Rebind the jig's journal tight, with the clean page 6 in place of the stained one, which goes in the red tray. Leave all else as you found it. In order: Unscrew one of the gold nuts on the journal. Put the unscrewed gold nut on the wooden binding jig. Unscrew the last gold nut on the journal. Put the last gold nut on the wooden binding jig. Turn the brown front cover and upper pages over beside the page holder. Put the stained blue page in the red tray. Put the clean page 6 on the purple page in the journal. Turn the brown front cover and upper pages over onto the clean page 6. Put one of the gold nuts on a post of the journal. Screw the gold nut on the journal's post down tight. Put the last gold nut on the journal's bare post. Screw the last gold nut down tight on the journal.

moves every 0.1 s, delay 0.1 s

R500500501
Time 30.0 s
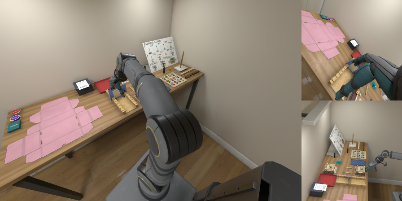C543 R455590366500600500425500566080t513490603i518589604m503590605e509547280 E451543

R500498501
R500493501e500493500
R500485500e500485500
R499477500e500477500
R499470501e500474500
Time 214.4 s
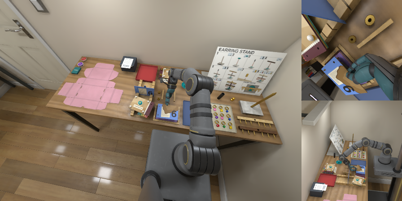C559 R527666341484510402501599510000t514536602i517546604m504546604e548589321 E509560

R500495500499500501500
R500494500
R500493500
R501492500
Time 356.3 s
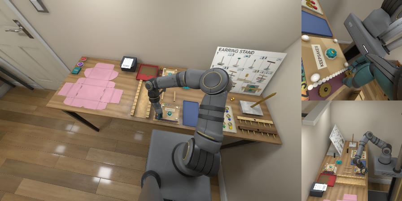C559 R511666323500600500529500404027t513519605i518559606m503559605e556575314 E509560

Rt500506500i500494500m500495500
hold
Rt500506500i500493500m500495500
Rt500506500i500493500m500495500
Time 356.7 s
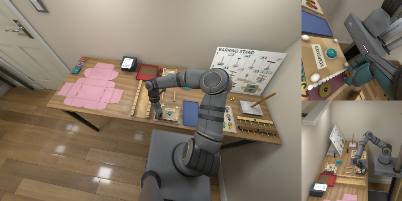C559 R511666323500600500529500404018t513524605i518555606m503555605e556575314 E509560

Rt500501500i500498500m500495500
Ri500499499m500494500
Rt500508498i500493498m501499499
Rt501514496i499489497m501498498
Rt501514496
Rm500497498
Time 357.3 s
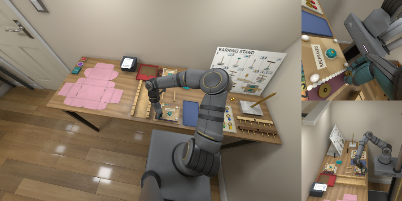C559 R511666323500600500529500404014t513525605i518552606m504552605e556575314 E509560

R500499500500513500500
R500499499500537500500
R501500499500560500500t501513496
R501500500500572500500m500496499
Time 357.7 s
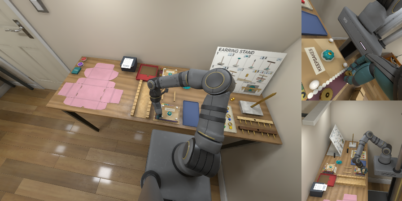C559 R511666323500600500495500400014t512525605i518552606m503552605e561573312 E509560

R501499500500576501500t502514496i500490497
R500499500500576501500t503515495i500489496
R500499501500576501500t503517495i499488496m501495498e525474460
R501499501500576501500
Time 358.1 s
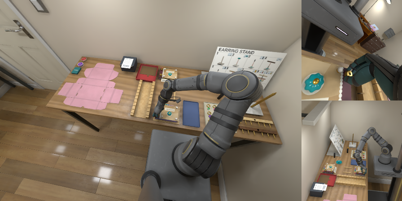C559 R511666323500600500419500441013t512526605i519551606m503552605e572566300 E509560

R501500501500562500500
R502500501500538500500
hold
Rt504514495i499489496m500496498
